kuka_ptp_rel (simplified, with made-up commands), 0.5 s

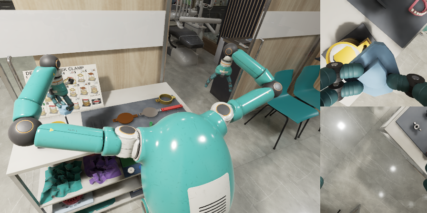R joints 131 118 -70 118 120 -114 -12, 324 -412 262, 0 0 -100, 67 74 0, 126, tips 0 -75 146, 12 74 147, -12 74 147. L joints 103 109 -52 100 -68 109 -120, 410 452 239, 0 -1 -100, -80 -60 0, 25, tips 0 23 130, 12 -19 131, -12 -19 131. Torso joints 386. Base. Camera -382 333 810, 71 -36 -61, -39 -92 8

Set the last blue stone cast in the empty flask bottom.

L: PTP_REL {A1 -10.05, A2 -0.41, A3 -4.72, A4 -11.00, A5 -4.79, A6 -10.75, A7 -20.96}
L: GRIP(10.6)
